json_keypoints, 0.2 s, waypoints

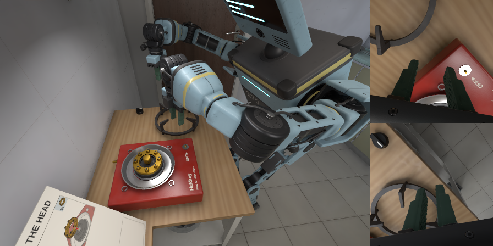R 492 -330 1018, -1 -1 -100, -66 -75 1, 14. L 498 -8 992, 0 -1 -100, -34 94 -1, 38. Base. Camera 627 474 1415, -24 -71 -67, -94 33 -2
{"right": {"points": [492.9, -328.9, 1138.4, 503.4, -317.1, 1018.2, 480.8, -342.6, 1018.6]}, "left": {"points": [497.4, -7.4, 1112.4, 488.1, 19.0, 992.2, 507.8, -35.3, 992.6]}, "base": [0.0, 0.0, 0.000]}

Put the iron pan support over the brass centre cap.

{"right": {"points": [492.8, -329.0, 1138.4, 503.4, -317.2, 1018.2, 480.7, -342.8, 1018.5]}, "left": {"points": [457.5, -42.3, 1103.3, 443.8, -17.3, 983.3, 470.4, -68.6, 983.4]}, "base": [-0.2, -0.1, 0.000]}
